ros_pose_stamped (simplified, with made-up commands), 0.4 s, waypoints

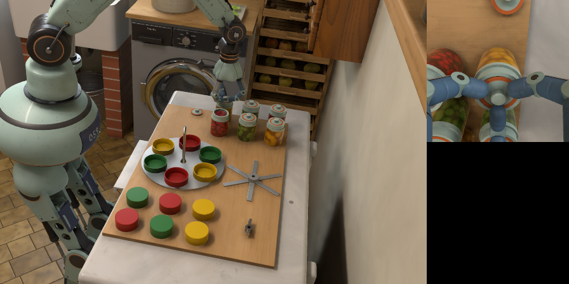R 482 201 91, 0 0 -100, 51 86 0, 23, tips 0 -20 132, 17 9 132, -17 10 132. Base. Camera 632 -1138 885, -11 80 -59, 98 18 8
pose: {position: {x: 0.4816, y: 0.2008, z: 0.0906}, orientation: {x: 0.262, y: 0.965, z: 0.001, w: 0.001}}
gripper: {position: 0.0233}
thumb: {thumb_x: 0.0000, thumb_y: -0.0196, thumb_z: 0.1318}
index: {index_x: 0.0171, index_y: 0.0095, index_z: 0.1319}
middle: {middle_x: -0.0171, middle_y: 0.0098, middle_z: 0.1320}
base: {forward: 0.0000, left: 0.0000, turn_left: 0.000}

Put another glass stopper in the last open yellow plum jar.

pose: {position: {x: 0.4710, y: 0.2038, z: 0.1108}, orientation: {x: 0.242, y: 0.970, z: 0.001, w: 0.001}}
gripper: {position: 0.0270}
thumb: {thumb_x: 0.0000, thumb_y: -0.0205, thumb_z: 0.1320}
index: {index_x: 0.0183, index_y: 0.0110, index_z: 0.1325}
middle: {middle_x: -0.0183, middle_y: 0.0104, middle_z: 0.1326}
base: {forward: 0.0001, left: 0.0001, turn_left: 0.000}
